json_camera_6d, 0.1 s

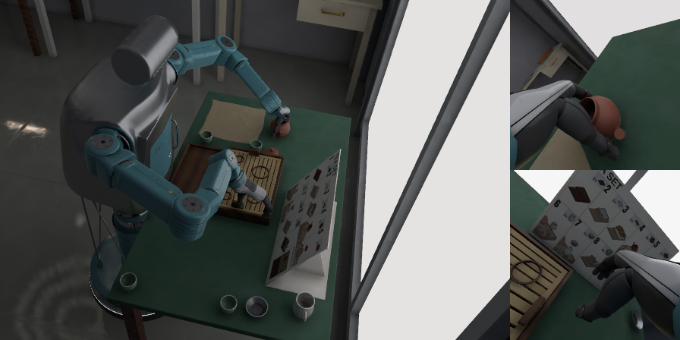R -7 128 1510, -8 70 71, 96 23 -12, 69, tips 15 5 124, 21 88 125, 4 89 125. L 109 -183 1956, -8 70 71, -53 57 -63, 96, tips 15 11 123, 21 -105 124, 4 -106 125. Base. Camera 1280, 8 -70 -71
{"right": {"position": [-0.007, 0.128, 1.510], "rotation": [0.252, -0.672, 0.696, 0.964, 0.234, -0.124], "gripper": 0.069, "thumb": [0.015, 0.005, 0.124], "index": [0.021, 0.088, 0.125], "middle": [0.004, 0.089, 0.125]}, "left": {"position": [0.109, -0.183, 1.956], "rotation": [0.845, 0.427, -0.324, -0.529, 0.572, -0.626], "gripper": 0.096, "thumb": [0.015, 0.011, 0.123], "index": [0.021, -0.105, 0.124], "middle": [0.004, -0.106, 0.125]}, "base": [0.000, 0.000, 0.000]}

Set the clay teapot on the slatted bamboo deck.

{"right": {"position": [-0.007, 0.128, 1.510], "rotation": [0.252, -0.672, 0.696, 0.964, 0.234, -0.124], "gripper": 0.069, "thumb": [0.015, 0.005, 0.124], "index": [0.021, 0.088, 0.125], "middle": [0.004, 0.089, 0.125]}, "left": {"position": [0.109, -0.183, 1.956], "rotation": [0.845, 0.427, -0.324, -0.529, 0.573, -0.626], "gripper": 0.087, "thumb": [0.015, 0.003, 0.124], "index": [0.021, -0.097, 0.125], "middle": [0.004, -0.101, 0.125]}, "base": [0.000, 0.000, 0.000]}
